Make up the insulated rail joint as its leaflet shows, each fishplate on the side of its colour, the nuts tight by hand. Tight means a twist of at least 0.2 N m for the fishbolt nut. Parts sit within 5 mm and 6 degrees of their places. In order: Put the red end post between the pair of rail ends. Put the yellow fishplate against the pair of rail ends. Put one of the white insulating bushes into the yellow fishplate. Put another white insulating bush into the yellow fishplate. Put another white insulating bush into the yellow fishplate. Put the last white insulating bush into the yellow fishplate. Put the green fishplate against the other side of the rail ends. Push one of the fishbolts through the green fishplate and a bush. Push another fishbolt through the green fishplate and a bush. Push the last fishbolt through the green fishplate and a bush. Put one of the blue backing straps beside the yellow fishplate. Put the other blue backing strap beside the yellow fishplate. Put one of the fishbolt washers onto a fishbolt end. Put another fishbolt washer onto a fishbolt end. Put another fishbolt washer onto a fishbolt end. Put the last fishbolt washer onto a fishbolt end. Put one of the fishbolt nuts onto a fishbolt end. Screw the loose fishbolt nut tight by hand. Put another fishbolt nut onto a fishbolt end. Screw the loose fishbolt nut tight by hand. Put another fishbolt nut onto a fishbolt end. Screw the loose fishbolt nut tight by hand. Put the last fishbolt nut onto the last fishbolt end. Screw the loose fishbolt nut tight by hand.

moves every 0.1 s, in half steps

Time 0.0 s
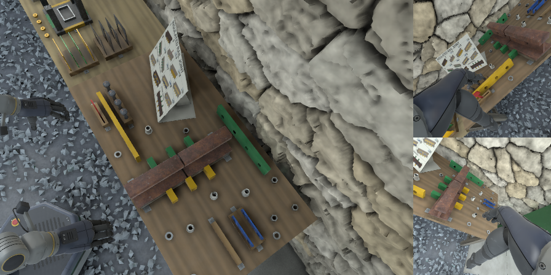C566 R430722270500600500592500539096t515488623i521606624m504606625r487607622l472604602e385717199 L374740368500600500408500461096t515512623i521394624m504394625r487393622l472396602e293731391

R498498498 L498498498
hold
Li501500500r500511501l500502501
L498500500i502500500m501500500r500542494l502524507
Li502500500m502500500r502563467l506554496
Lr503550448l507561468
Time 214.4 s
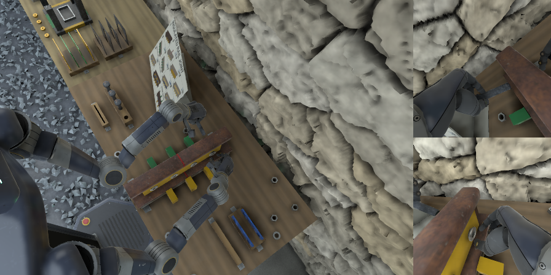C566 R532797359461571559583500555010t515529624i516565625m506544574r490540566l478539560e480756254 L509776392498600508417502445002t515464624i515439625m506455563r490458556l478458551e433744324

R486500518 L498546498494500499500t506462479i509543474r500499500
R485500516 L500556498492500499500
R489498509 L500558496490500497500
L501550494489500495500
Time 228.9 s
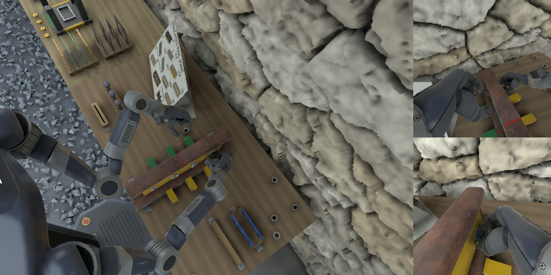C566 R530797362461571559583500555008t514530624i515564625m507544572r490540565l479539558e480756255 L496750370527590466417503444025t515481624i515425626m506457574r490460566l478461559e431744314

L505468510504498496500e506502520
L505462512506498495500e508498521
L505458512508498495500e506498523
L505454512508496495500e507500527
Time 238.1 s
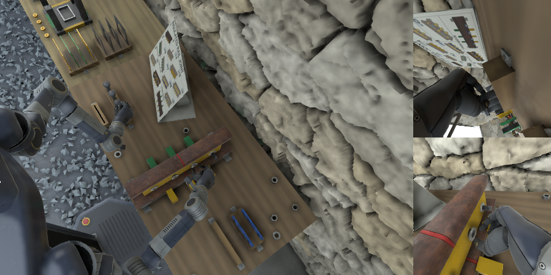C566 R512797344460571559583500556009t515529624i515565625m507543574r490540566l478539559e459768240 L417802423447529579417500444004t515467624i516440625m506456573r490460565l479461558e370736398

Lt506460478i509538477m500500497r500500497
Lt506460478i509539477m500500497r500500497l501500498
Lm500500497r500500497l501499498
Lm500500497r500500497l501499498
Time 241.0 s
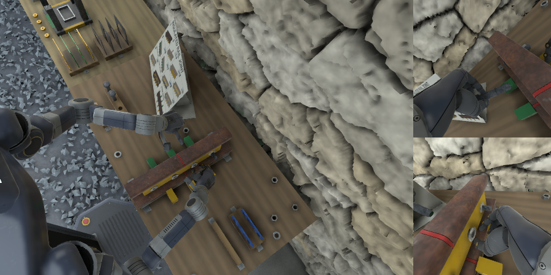C566 R512797344461571559583500556009t515529624i515565625m507543574r490540566l478539559e459768240 L487774379495599511416502445003t515465624i516440625m507455562r490457556l478458551e397748385

L511494491493500495500
hold
hold
hold
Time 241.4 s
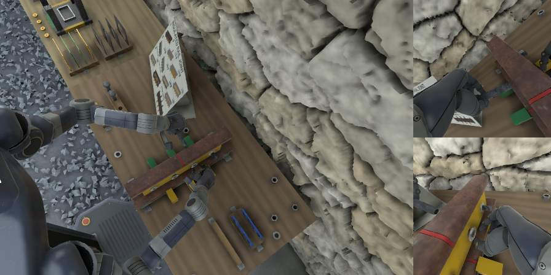C566 R512797344460571559583500556009t515529624i515565625m507543574r490540566l478539559e459768240 L489773378497600508416502445003t515465624i516440625m507455562r490457556l478458551e398748385

R498498498
L498500498
R492498505 L498512498500500498500
R489500513 L498528498498500498500
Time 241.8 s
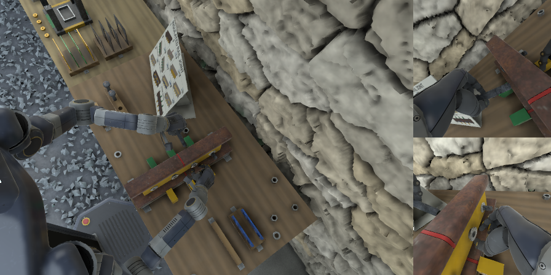C566 R511797345460571559583500556009t515529624i515565625m507543574r490540566l478539559e459768240 L489776378498600508416502445003t515465624i516440625m507455562r490457556l478458551e397748384

R486500518 L498546498496500498500
R487500515 L500556498496500498500
R493500509 L499558494494500497500e482520486
L501552492491500493500
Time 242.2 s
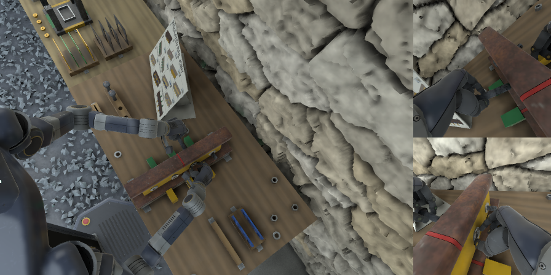C566 R510797348461571559583500556010t515529624i515565625m507543574r490540566l478539559e460768241 L490788377499600503416501445003t515465624i516440625m507455562r490457556l478458551e393753381

L503536492489500491500
L503518492487500491500
Rt500500501 L503506494489500493500
L502502498491500493500
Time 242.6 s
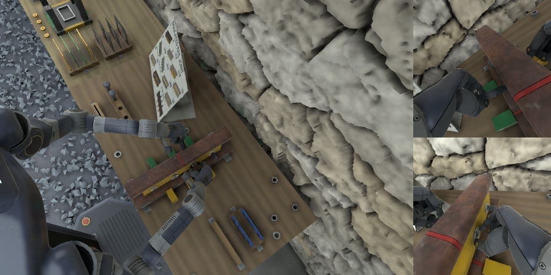C566 R510797348461571559583500556010t515529624i515565625m507543574r490540566l478539559e460768241 L491793376505600495416501445003t515465624i516440625m507455562r490457556l478458551e390756378

L500504496489500493500
L495506494487500491500
Rt500499500i500500501 L498508496485500489500
L502508498485500489500
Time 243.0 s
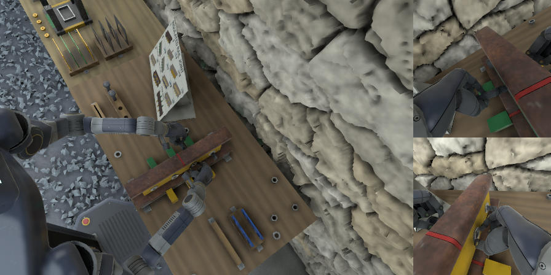C566 R510797348460571559583500556010t515529625i515565626m507543574r490540566l478539559e460768241 L491795375512598484417501445003t515465624i516440625m507455562r490457556l478458551e386759376

L502506496487500491500
L502504496491500493500
Ri499501500 L500500496495500494500
Rt500500499 L498498498
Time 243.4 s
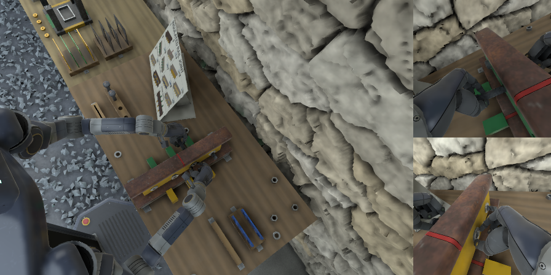C566 R510797348461571559583500556010t515528625i515564626m507543574r490540566l478539559e460768241 L492796374516596479417502445003t515465624i516440625m507455562r490457556l478458551e384760374

Rt501500499
hold
Rt501500500i500501499
hold
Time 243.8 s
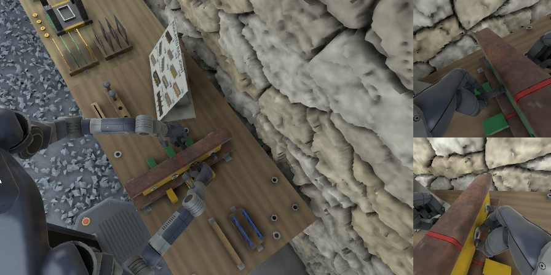C566 R510797348461571559583500556010t515528624i515565625m507544575r490540566l478539559e460768241 L492796374516596479417502445003t515465624i516440625m507455562r490457556l478458551e383760374

L496498500498500500500
R498498500
Rt501506499i501494499m500500498r500500499l501500499
Rt501510498i502490498m500500497r500500497l501500497
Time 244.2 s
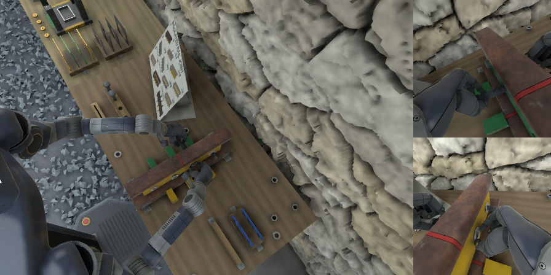C566 R510797348460571559583500556007t515531624i515563625m507544574r490540565l479539559e460768241 L492796374516596478417501445003t515465624i516440625m507455562r490457556l478458551e383760374

Rt501512497i502489497m500500497
Rm500500497r500500497l501500497 L498498498
Rt501508498i501491498m500500497r500500497 L500500496498500498500
Rt501506498i501493498m500500497l501500498 L500500496496500496500
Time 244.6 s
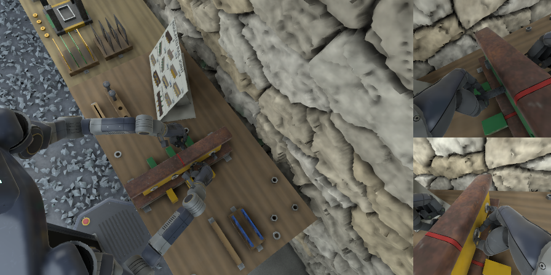C566 R510797348461571559583500556006t515531624i515563625m507544570r490540562l479539556e460768241 L492796373516596477417501445003t515465624i516440625m507455562r490457556l478458551e383761373

Rt501505499i501495499m500500497r500500497l500500498 L501502494494500497500
Rt500502499i500497499m500500497l500500498 L503502490493500495500
Rt500501500i500499500m500500497r500501498l500501499 L506500483493500495500
Rt501500500m500500499r500502500 L510500481
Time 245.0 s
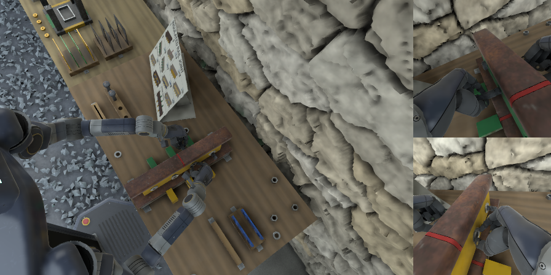C566 R510797348461571559583500556007t515531624i515563625m507544566r490541559l479540553e460768241 L494797371520594472417501445003t515465624i516440625m507455562r490457556l478458551e383761372

Rt500499500i500501500m500500501r500501501l500501501 L516500474
Rm500500503r500500502l500500502 L517498470
Rm499500503r500500503l500499503 L514496475
Rm499500503 L510496481
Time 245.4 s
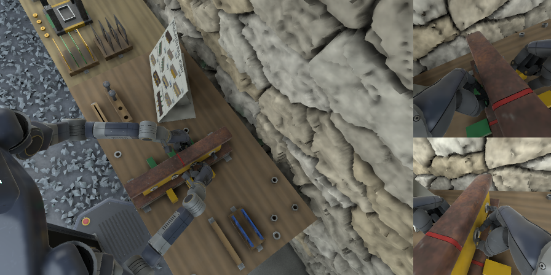C566 R510797348460571559583500556007t515531624i515563625m506544569r490541562l479540556e460768241 L498797365519594472417501445003t515465624i516440625m507455562r490457556l478458551e387761371

Rt501503500i501497500 L505496489
Rt501506499i501494499m500500499r499500499l500501499
Rm500500497r499500497l501501498
Rt500504500i500495499l501501498
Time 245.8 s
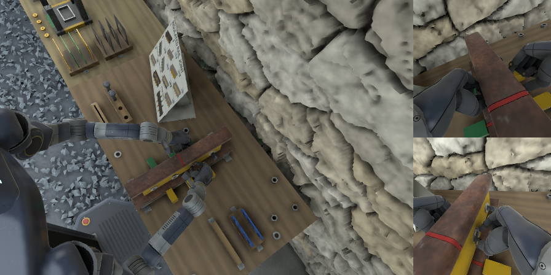C566 R510797348461571559583500556006t515532624i516563625m506544568r490541560l479540555e460768241 L498797364520594472417501445003t515465624i516440625m507455562r490457556l478458551e388761371

Rt500502500i500497499
Rt500501500
Ri500499500m500500502r500500501l500499501 L498500498t503477491i505524490
Rt501500500m500500503r500500502l500499502 Lt500498499i500502499
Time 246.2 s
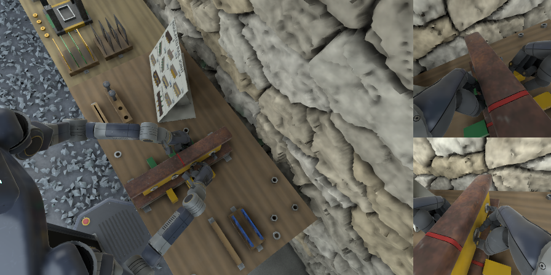C566 R510797348461571559583500556006t515532624i515563625m506543568r490541560l479540555e460768241 L498797364520594472417501445004t515466624i515440625m507455562r490457556l478458551e388761371

Rm500500503r500500503 Lt500501500i500499500
Rt501499500i500501500m500500503l501500502 Lt500502500i500497500
Rr500500502 L498498500t500503500i500497500
Rt500498500 Lt500508500i500493500m500500502r500501502l500501501
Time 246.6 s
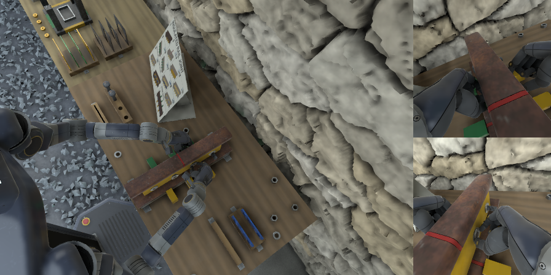C566 R510797348461571559583500556006t515532624i515563625m506543571r490541563l479540557e460768241 L498797364520594472417501445008t515469624i515436625m507455562r490457556l478458551e388761371

Rm500500501l500500501 Lt501513500i500489500m500501505r500502504l501502503
Rr500499501 Lt501510500i500492500m500501506r500504505l501502506
Rm500500501 Lt500505500m500500506r500501506l500501504
Lm500500506r500500504
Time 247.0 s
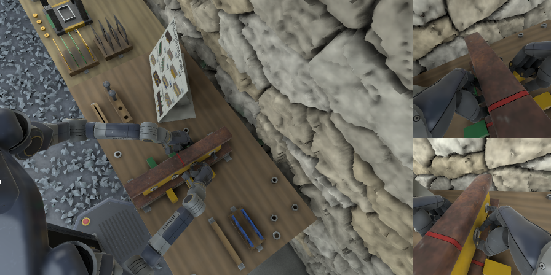C566 R510797348460571559583500556008t515530624i515564625m506543572r490540564l478540558e460768241 L498797364520594472417501445024t515480624i515427625m507456570r490460562l478460556e388761371

L494500505498500498500m500501505r500499503l500500502
L489500513494500497500r500500502
L486500518492500497500r500500502
L486498521494500497500m500500501l501500501
